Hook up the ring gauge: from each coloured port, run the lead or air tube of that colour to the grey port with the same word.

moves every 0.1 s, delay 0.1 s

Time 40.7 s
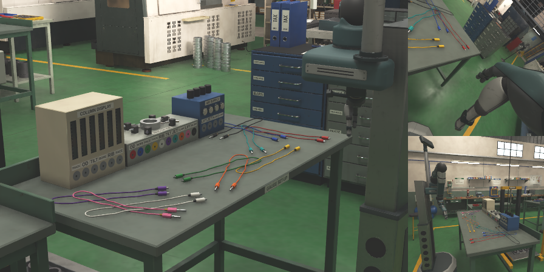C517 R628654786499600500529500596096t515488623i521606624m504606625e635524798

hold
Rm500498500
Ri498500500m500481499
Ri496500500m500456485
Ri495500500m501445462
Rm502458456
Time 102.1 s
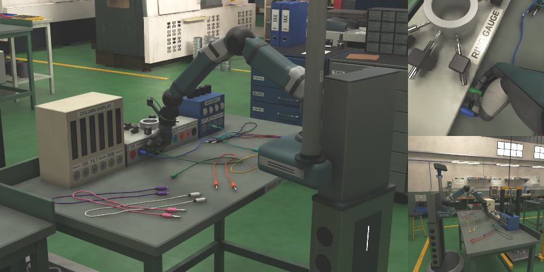C517 R449687820434571474547565560000t516536605i519556607m506545562e529576777

R500499500500500500500t500498500i500501500
R501499500t500496501i500503500
Rt500492499i499508499m500499502
R500500499t501491500i499509499m500498507
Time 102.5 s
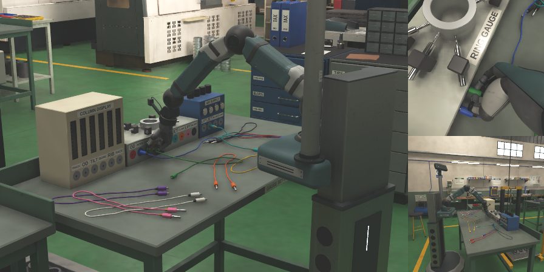C517 R450687821434571475547565560004t515533606i518559608m506545562e530575777

Rt502495500i499507500m500498507
Rt502500501i500502501m500499507
Rm500500505
Rm500501504
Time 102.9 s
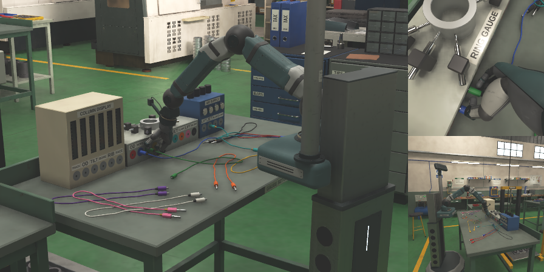C517 R450687820434571475547565560014t517526606i517567607m506543570e530575777

hold
hold
R501500499m500500501
hold
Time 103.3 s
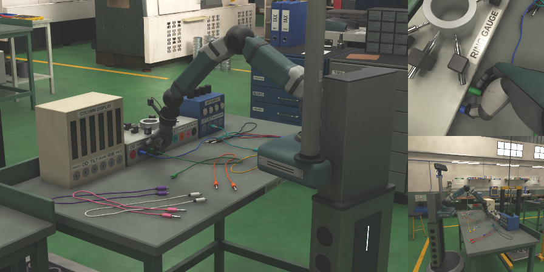C517 R450687820434571475547565560013t517527607i518567608m506544574e530575777

R500500500
hold
R505496501t500502499i500498499
R514488502t500506498i500494498m500500498
R523479499t500503499i500497499m500500499
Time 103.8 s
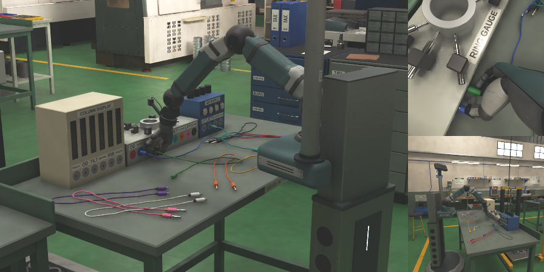C517 R450686820434571475547565560012t517528606i518566608m506544574e530574777

R528471492501499500500t501506498i501494498m500500497
R525472486502492499500t500498501i500501501m500500501
R517479486506480497500
R508488490508472496500
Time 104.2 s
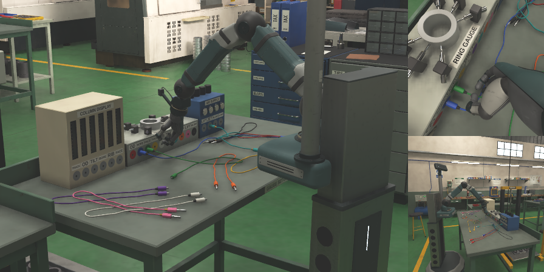C517 R461675817435572473544564563004t518533605i518561606m506544572e539563773

R500494494509469495500
R496498495510467495500
R494499495510467496500
R494499495510468496500
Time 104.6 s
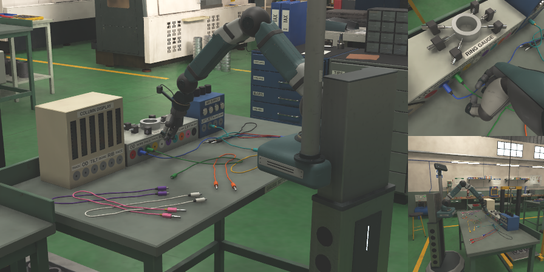C517 R463672813456580459514551585009t517530606i518564608m506544574e541560771

R495499495511468496500
R495499495511468496500
R495499494511468495500
R495499494511468495500
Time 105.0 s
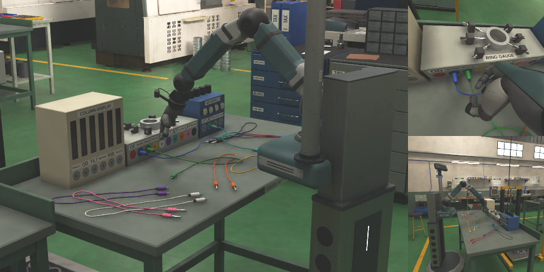C517 R462672811482589457474538589009t517530606i518564608m506544574e540561771

R495499494511468496500
R495500493512468496500
R496500492512468495500
R496500492512468495500
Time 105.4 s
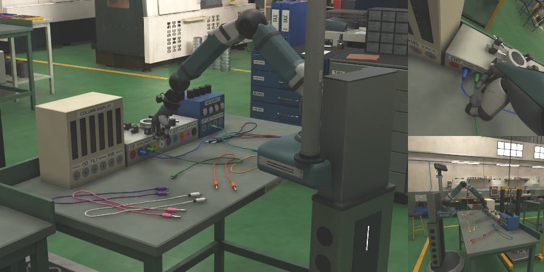C517 R461672809507595470436527572009t517530606i518564608m506544574e539562770

R496500492512468495500
R497500492512468495500
R497500492512469496500
R497500492513469496500
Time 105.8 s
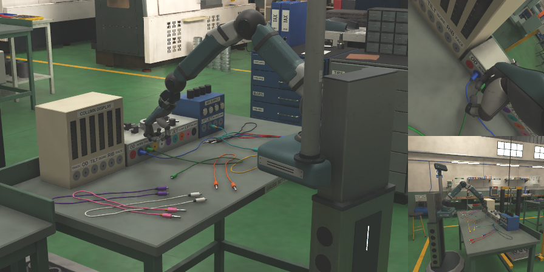C517 R460672807523597495411523539009t517530606i518564608m506544574e537562768

R498500492513469496500
R499500492513469495500
R499500492513469495500
R499501492514469496500
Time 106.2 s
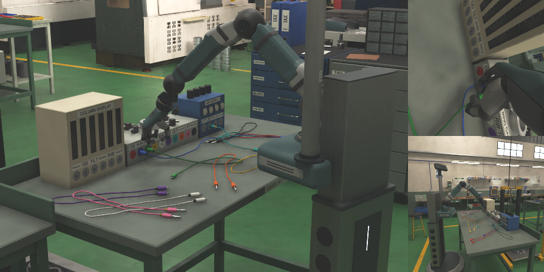C517 R459672805524594525403525499009t517530606i518564608m506544574e537561765

R500501492514469496500
R500501492514469496500
R500501493514469496500
R500501494515469496500
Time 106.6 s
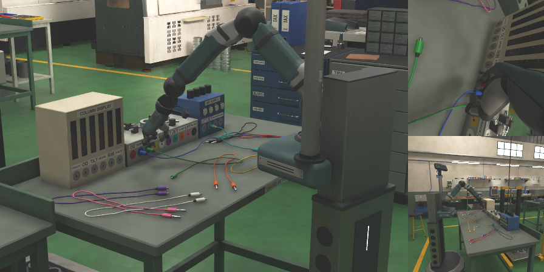C517 R458672803511584552414535462009t517530606i518564608m506544574e537559762

R501502494515470496500
R498506496515471496500
R491513502514474496500
R486520507510482497500
